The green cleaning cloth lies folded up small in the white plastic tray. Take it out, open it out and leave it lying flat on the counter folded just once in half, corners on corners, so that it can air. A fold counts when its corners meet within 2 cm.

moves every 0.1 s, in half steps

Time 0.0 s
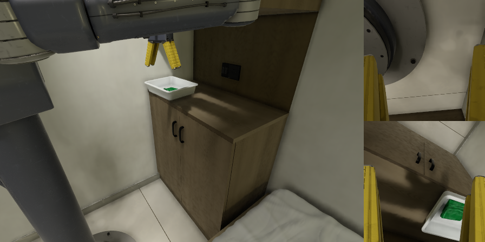C528 R482539445500600500416500555110e535488378 L332749410507599510442496581110e315606391

R500500500500500500489 L500500500500500500493
R501502497503498501500 L506494504502506499500
R501504497508496503478 L515484511504514500486
R502510495517494508500 L531466522509526501500
R503518492525492513467 L549444533516540502481
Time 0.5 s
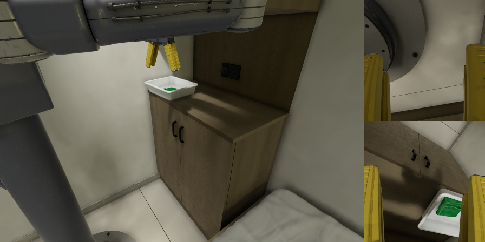C528 R482541445496600509415492551099e537491374 L337744413508599513454492588093e312605387

R504524489529492518500 L559426540520550507500
R502528490534494523473 L567414545523552508492
R503530492536496528500 L569406549524550509500
R503530492535500531487 L571404548523548514491
R503530492531504532500 L572404547523546514500
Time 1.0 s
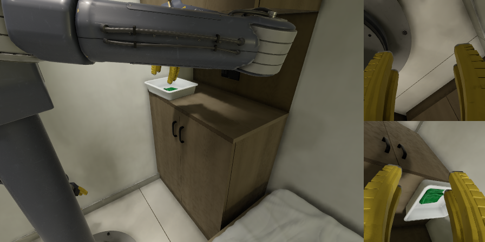C528 R483548442473589537419458541056e542511350 L355720425509595529499471596076e302599376

R501528493529506533500 L573406549523542514500
R501526491528510536500 L571406548522540517500
R501524491525514537500 L572406547520540517500
R497520493520518537500 L575408548518540516500
R496518495516520537500 L575408548516538517500
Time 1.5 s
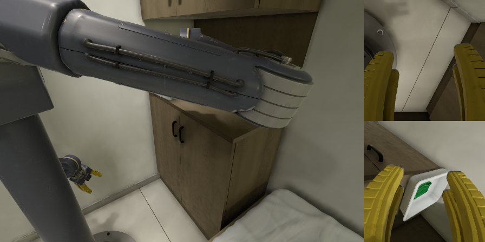C528 R482554440454566559443427537056e539527327 L374695438508590542539458582076e302599376

R497518497512522538500 L576408550515538520500
R497516497510522539500 L576408550513538520500
R495514498506522539500 L576408550512540519500
R494514501503522538500 L573408549512540517500
R494516501501524539500 L572408552510540518500
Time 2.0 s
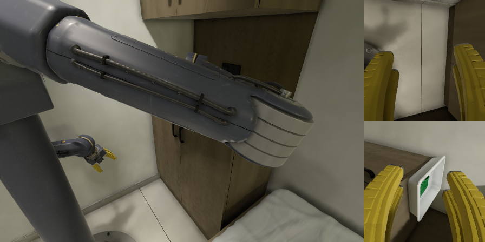C528 R481558440448544573481411540056e534536314 L393670451510587549571460557076e310604385

R496516500499522539500 L572408552510542518500
R496514500498522540500 L571408550509542516500
R494514502496522541500 L568408552507542517500
R494514501496520541500 L567406550509544516500
R494516502495518539500 L567404550508544514500
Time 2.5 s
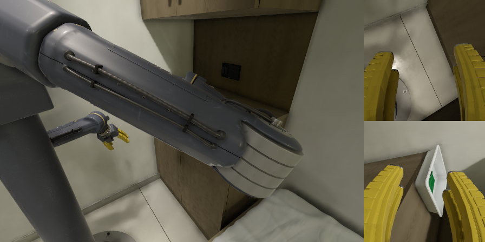C528 R480562440450527582523413543056e529544308 L412644464517585551593469520076e322608401

R494516502495518539500 L565404550509544511500
R494516502496518541500 L566404552509544511500
R494516501494518542500 L565404550511544511500
R494514501494518542500 L565402550513544510500
R492514501496518541500 L563402551514542507500
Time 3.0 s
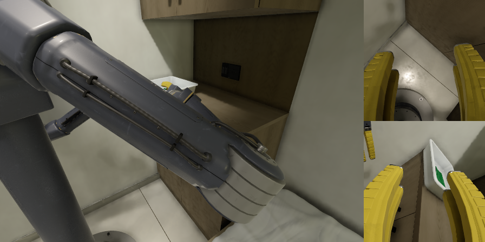C528 R478566441457514589560431540056e523553304 L430618478529582550595479478076e337608422

R493514503496518541500 L563402551513540505500
R493514503496516541500 L565404550513538505500
R493512503496516541500 L568406552513536505500
R493512503496516541500 L570408551515534504500
R493512503498518540500 L570410553514532503500
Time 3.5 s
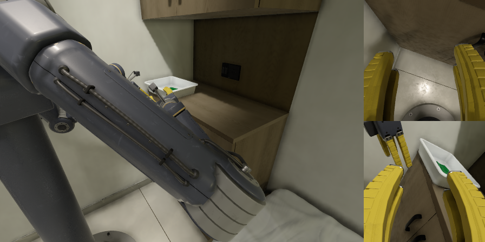C528 R476570442468503595587462531056e517560302 L448593491542577548583489445076e355600445

R491512504500518541500 L574414555512530502500
R489510505500520541500 L577418558512526502500
R488508507501522539500 L582422559511522500500
R489508509502526534500 L585428562509520501500e560432570
R487510510498526527500 L580440559509516501500e556434559
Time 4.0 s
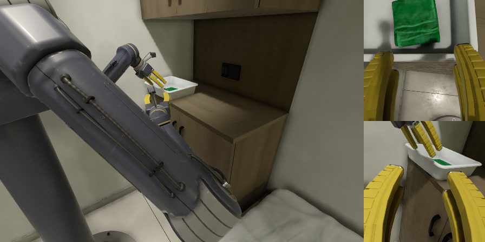C528 R473573443489494599599495511056e510570303 L469572507550574545569497428076e371584468

R486510508496524517500 L574452555506512499500e547440549
R490508507497518508500 L558468545506508499500e533452536
R493508503496512502500 L537482530504506498500e520470522
R496504500496506500500 L520492516
R496502500 L507500506502500499500
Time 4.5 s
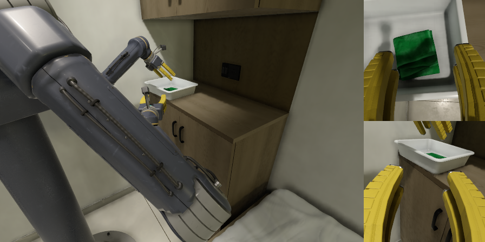C528 R471574445501497600600500499056e507574307 L481565516553572544565500424076e380572476

hold
hold
L498502501500500500481
L503508503
L511518506500500500463
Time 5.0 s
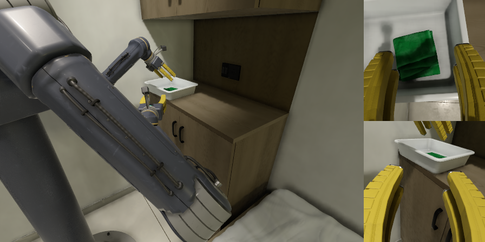C528 R471574445501497600600500499056e508574308 L481567516553572545565500424076e380572476

L521534513
L528550519500500500460
L533558521499498498468
L532560519
L527554517
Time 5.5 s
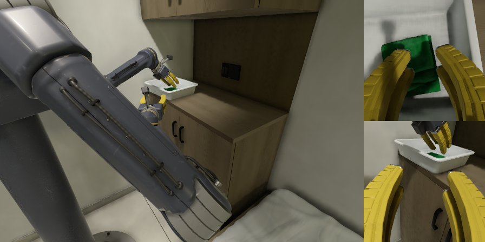C528 R471574445501497600600500499056e508574308 L489580521552572545566500424032e381572476

L519546514
L513536510
L507528506
L502520504e501506493
L501512502
